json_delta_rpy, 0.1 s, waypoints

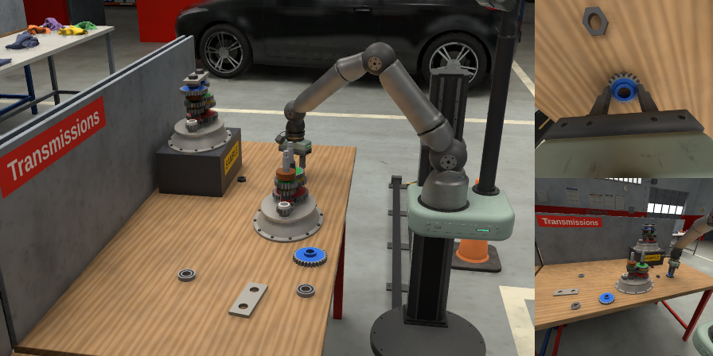R -93 -509 27, 0 0 -100, -42 -91 0, 47. Camera 1920 -252 863, -91 -16 -39, -17 99 -2

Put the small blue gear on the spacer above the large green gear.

{"arm": {"position": {"x": -0.2, "y": -0.1, "z": 1.1}, "rotation": {"roll": 0.2, "pitch": -0.3, "yaw": 0.0}, "grip": 0.07}}
